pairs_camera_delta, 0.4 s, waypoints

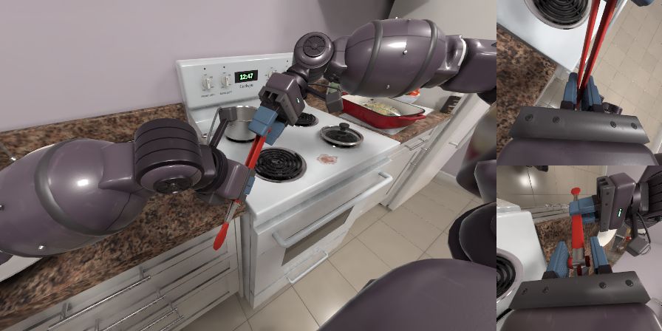R 30 -67 359, -55 84 4, -47 -26 -85, 36. L -10 35 353, 48 26 84, 80 27 -54, 12. Camera 1307, 0 -79 -61

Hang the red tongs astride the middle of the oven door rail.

R: position x=+0 y=+0 z=+0 grip=-36 | L: position x=+0 y=+0 z=+0 grip=-5
